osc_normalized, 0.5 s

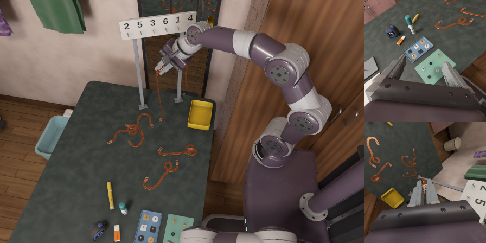R 485 -400 477, 55 -11 -83, 75 -36 55, 12. L 351 95 132, 64 -43 -64, -73 -61 -32, 94. Camera 377 301 1181, 1 -56 -83, -100 -9 4

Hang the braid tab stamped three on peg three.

[0.099, -0.335, 0.283, -0.506, 0.134, 0.236, 0.99, 0.000, 0.000, 0.000, 0.000, 0.000, 0.000, -1.00]
